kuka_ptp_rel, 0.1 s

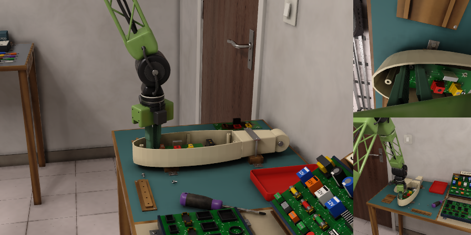R joints 1 39 117 0 24 63, 756 -14 837, -1 0 -100, 89 45 -1, 13. Torso joints 594. Base. Camera 585 -1247 1414, 18 92 -36, 98 -19 0

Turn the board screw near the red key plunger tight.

PTP_REL {A1 0.23, A2 -0.20, A3 0.61, A4 0.05, A5 -0.42, A6 -0.28}
GRIP(11.7)
SET_base({forward 0.1, left 0.1, turn_left 0.06})
